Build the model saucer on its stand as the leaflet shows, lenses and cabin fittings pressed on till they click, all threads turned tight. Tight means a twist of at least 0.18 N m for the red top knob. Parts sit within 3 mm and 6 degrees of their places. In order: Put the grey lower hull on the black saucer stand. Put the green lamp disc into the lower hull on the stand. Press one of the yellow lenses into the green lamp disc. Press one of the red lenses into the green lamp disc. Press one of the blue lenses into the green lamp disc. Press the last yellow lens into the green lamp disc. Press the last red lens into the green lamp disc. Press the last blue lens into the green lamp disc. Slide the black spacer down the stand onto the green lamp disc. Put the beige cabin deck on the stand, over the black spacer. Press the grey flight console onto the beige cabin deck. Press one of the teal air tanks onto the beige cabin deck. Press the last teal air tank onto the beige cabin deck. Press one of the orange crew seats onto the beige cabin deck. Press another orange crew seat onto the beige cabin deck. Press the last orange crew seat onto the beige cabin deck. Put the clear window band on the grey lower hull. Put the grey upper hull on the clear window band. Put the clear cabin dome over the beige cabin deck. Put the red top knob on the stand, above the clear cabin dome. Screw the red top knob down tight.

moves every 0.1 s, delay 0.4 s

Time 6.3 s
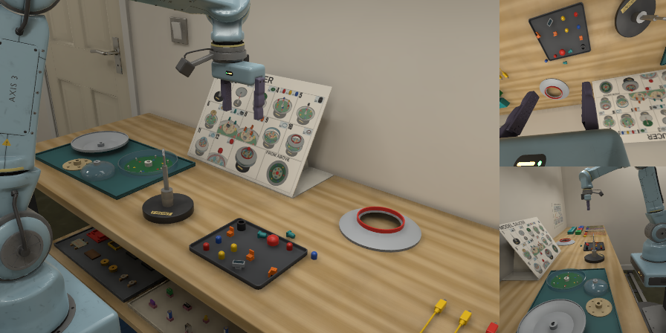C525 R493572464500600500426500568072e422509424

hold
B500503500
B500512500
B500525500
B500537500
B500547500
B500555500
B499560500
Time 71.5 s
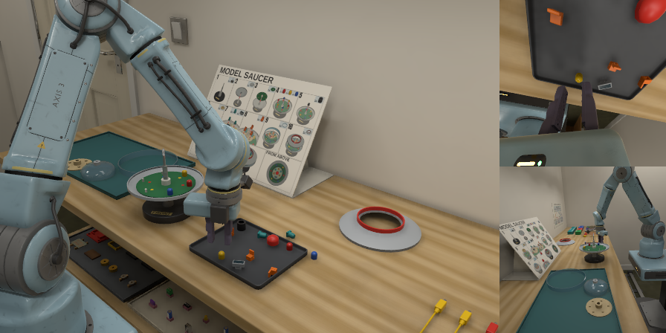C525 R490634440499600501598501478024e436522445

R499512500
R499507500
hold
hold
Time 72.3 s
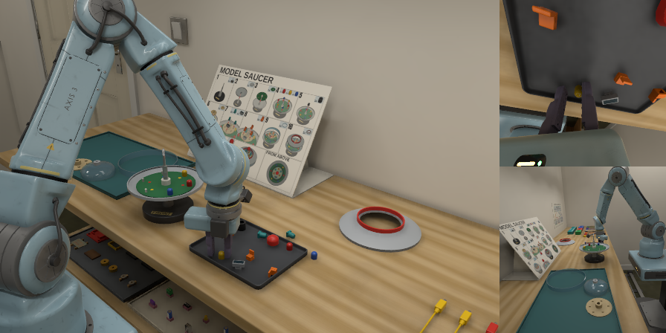C525 R490642440499600500598501478024e441526449

hold
hold
R500494500
R500488500
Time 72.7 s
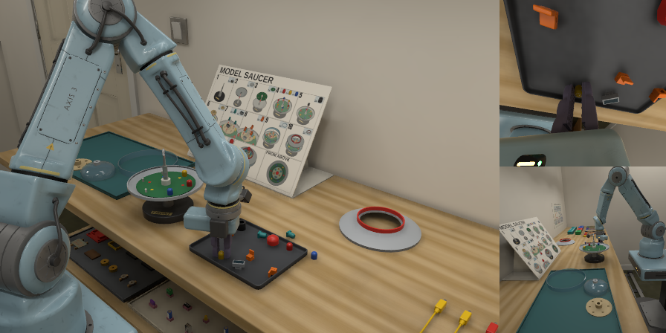C525 R490642440499600500598501478012e441526449

R499485501
R497485503500499500500
R491484507500497500500
R485481512500494500500
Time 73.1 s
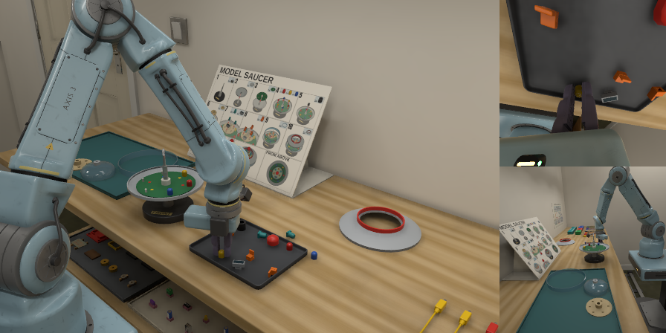C525 R490640440499600500598501478012e440525449

R477479520500491500500
R470477526500489500500
R466479529500489500500
R465483531500489500500
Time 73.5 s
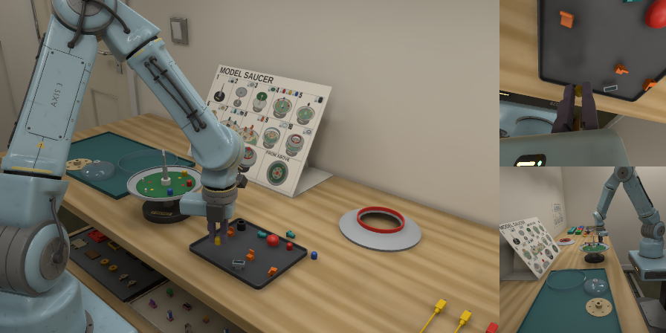C525 R487633443500600500598500481012e434522445

R463486533500488500500
R462487533500488500500
R463489532500489500500
R463492533500489500500
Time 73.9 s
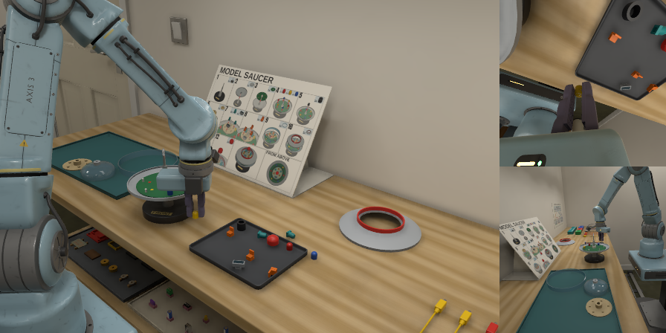C525 R474624454500600500600500497012e420516439

R465498531500489500500
R469503527500490501500
R477505520500492501500
R485505513500495500500
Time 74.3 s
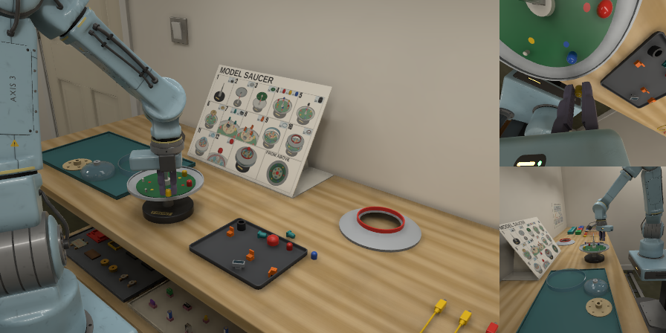C525 R458618468500600500599500514012e408513433

R492504507501497500500
R496503504501498500500
hold
R499500501
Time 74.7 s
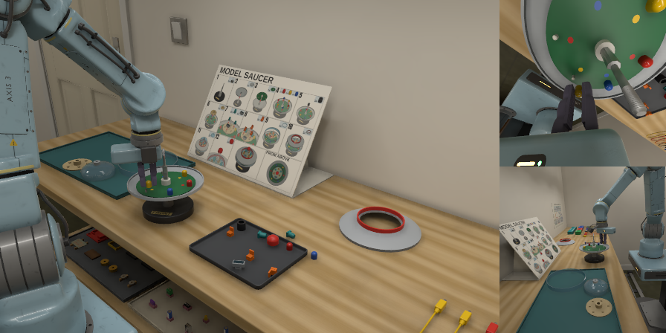C525 R446619478500600499596500527012e402515435

hold
hold
hold
hold
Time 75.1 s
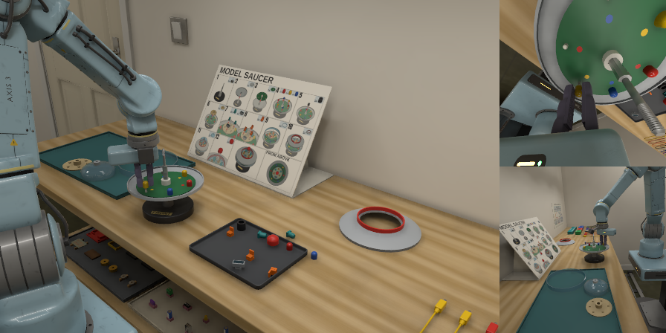C525 R444621480500600500595500530012e401515436

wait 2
R501501500
R501503500
R500505500
R499505500
R500505500
R500505500
R500505500
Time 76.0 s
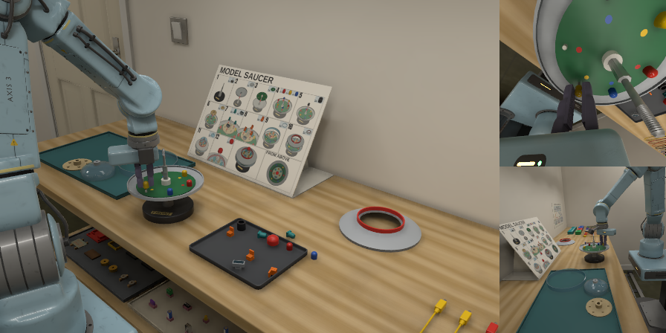C525 R444621480500600500596500530012e401515436

R500504500
hold
hold
R500501500502500498500
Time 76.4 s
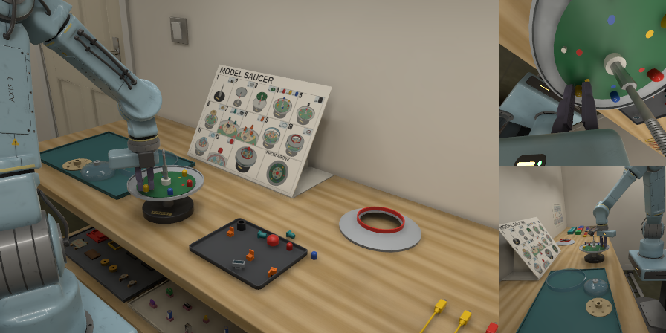C525 R444623480500600500596500530012e401516438

R500502500504500496500
R500504500504500497500
R500506500502500498500
R500507500
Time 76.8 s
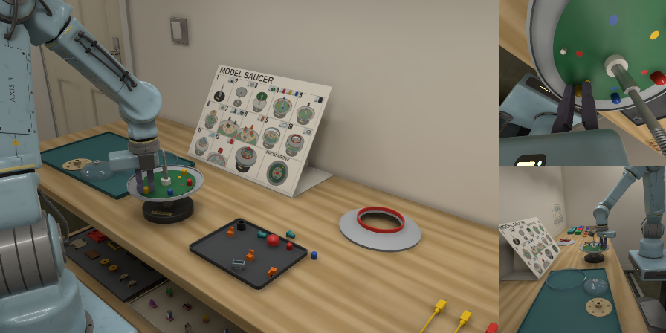C525 R444624480500600500595500530012e401516439

R500507500
hold
R499506500
hold
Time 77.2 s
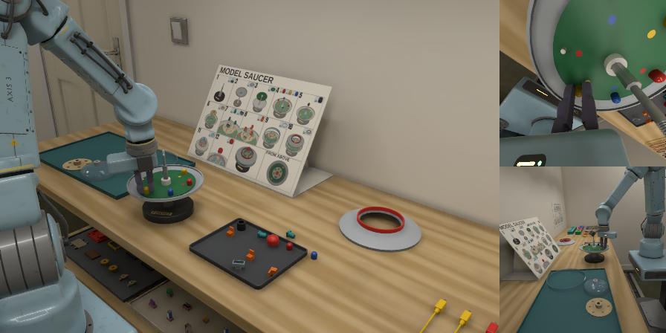C525 R444624480504600505595495530012e401516437

hold
R500502500498499502500
R500499500497499503500
R500498500497499503500
R500497500497500502510
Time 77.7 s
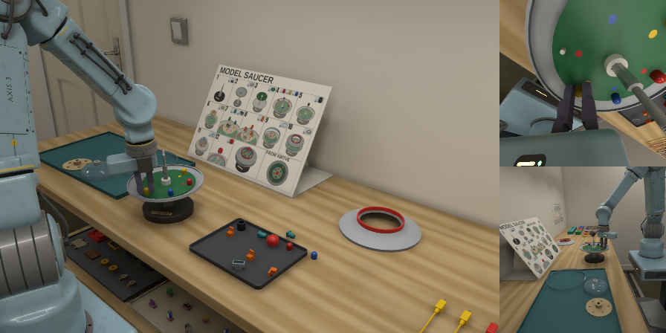C525 R444625480505600505595494529012e401516437

R500498500498500501505
hold
hold
hold
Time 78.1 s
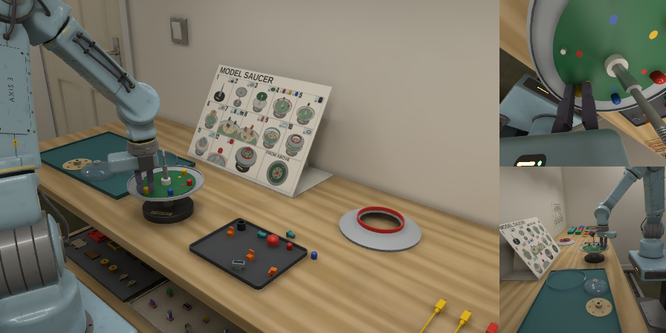C525 R444624480501600502595498531012e401516438

hold
R501494500
R501487500
R501485499
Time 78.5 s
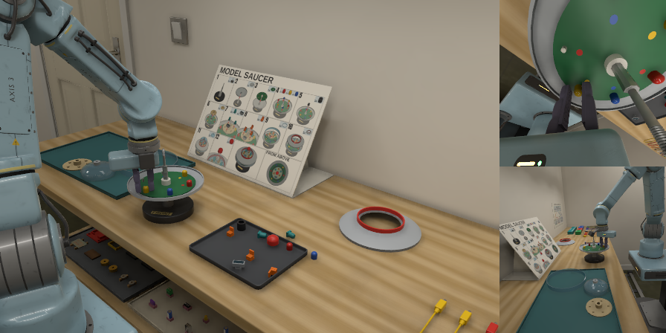C525 R444624480500600500595500531017e401516438

R503486499500498500500
R509491497500493500500
R515496494500488500506
R525498490500481500500
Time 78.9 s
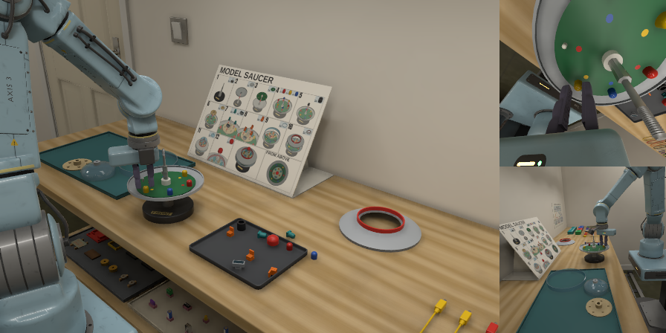C525 R445621480500600500595500531017e401515436

R534499486500475500500
R540501484500470500500
R543503483500468500500
R544505482499467500500
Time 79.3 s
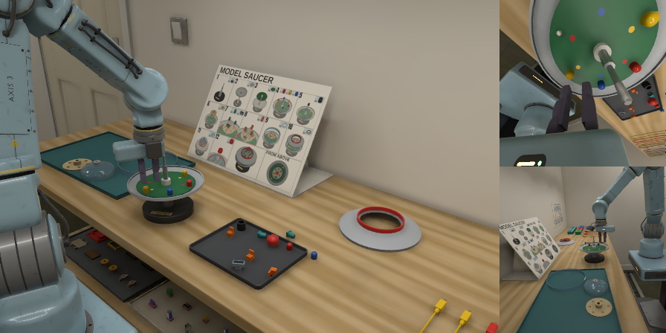C525 R449617478500600500590500543019e405513433

R543506482499468500500
R542506483500468500500
R543507483500467500500
R543508483500467500500
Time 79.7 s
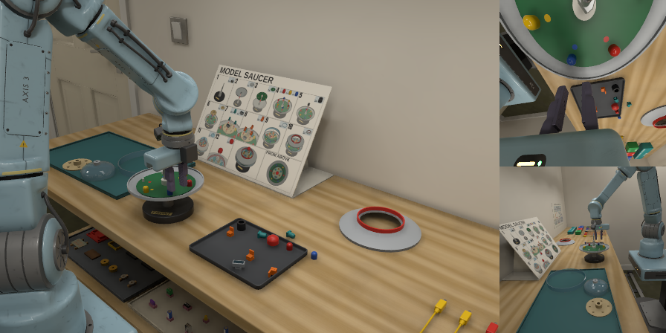C525 R467617471500600500562500578023e416513433

R543508483500468499500
R543509482501468499500
R542510483500467500500
R541512483500468500500
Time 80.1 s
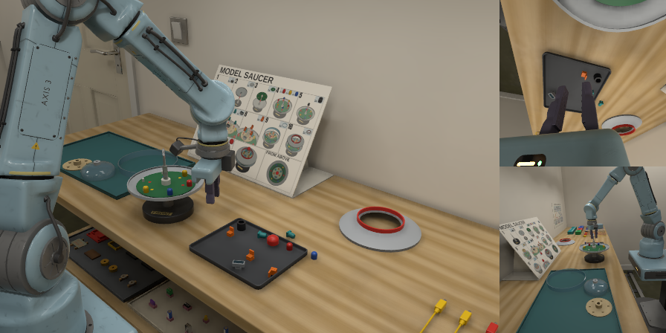C525 R486620463499600500518501598023e429515435

R540514484500468499500
R536515485500470499500
R530516488500474500500
R520514492500481500500e521511500
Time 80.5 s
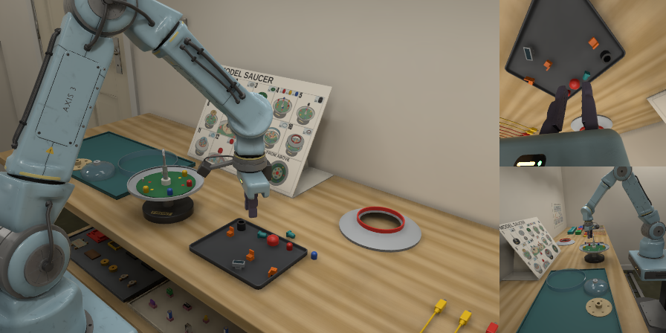C525 R502624457499600500475500597023e445519435

R513510494500487499500
R508506497500493499500
R504503498500497500500
R501501500500499500500
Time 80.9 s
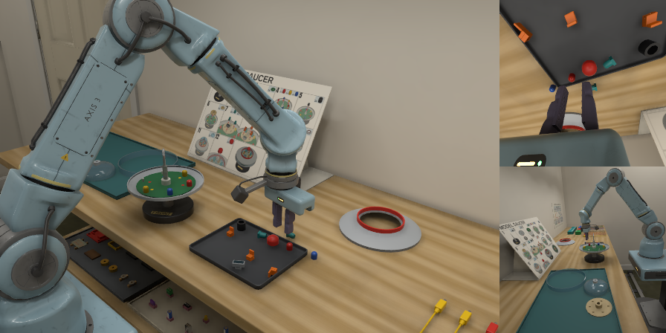C525 R519631450499600500434499575023e459525433

R500500500
hold
hold
hold
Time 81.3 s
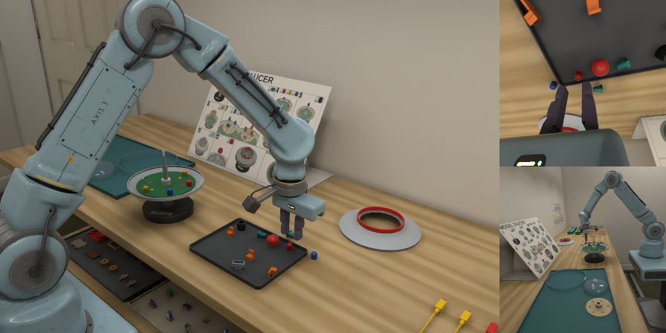C525 R522634449499600500427500568023e463527433

R500506500
R499512500
R499517501
R500517501
R501512500
R501507498
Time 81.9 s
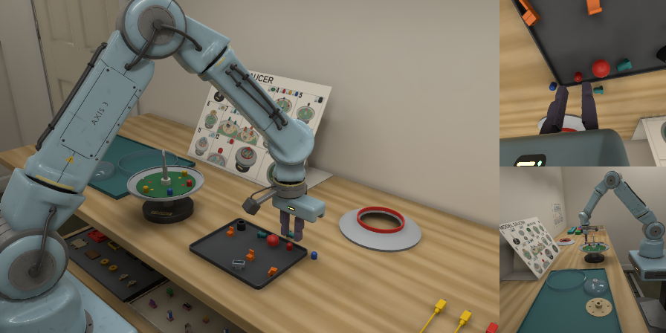C525 R522634449500600500427500568023e464528433

hold
hold
hold
R501500500500500500477
